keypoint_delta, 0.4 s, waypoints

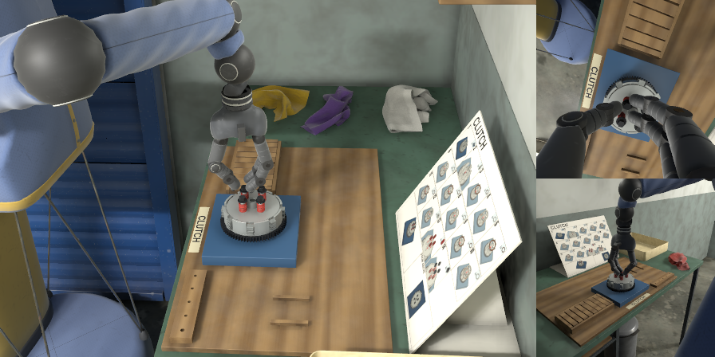R -78 869 1298, 1 100 0, 99 -1 17, 9, tips 0 -16 176, 15 15 178, -15 15 178. Base. Camera 1805, -2 56 83, 100 3 0

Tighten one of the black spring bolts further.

R501489496509500478491500522t500498500i500502500m500502500 B500500500
